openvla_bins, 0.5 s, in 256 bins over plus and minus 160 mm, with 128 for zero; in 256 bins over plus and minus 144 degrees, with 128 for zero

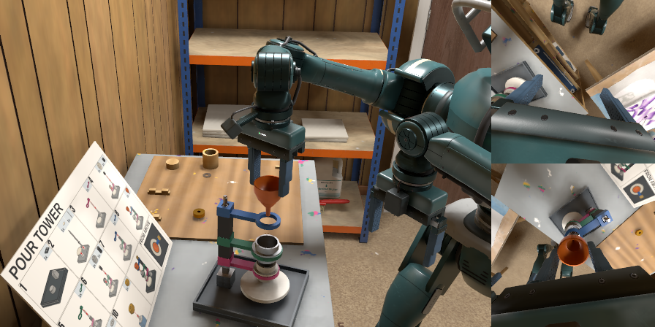R 42 35 927, -1 88 48, -77 -31 55, 54. L 272 137 907, -1 87 49, 60 40 -70, 110. Base. Camera 754, 1 -87 -49

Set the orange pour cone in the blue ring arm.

128 131 131 128 128 128 120 128 128 128 128 128 128 255 128 128 128
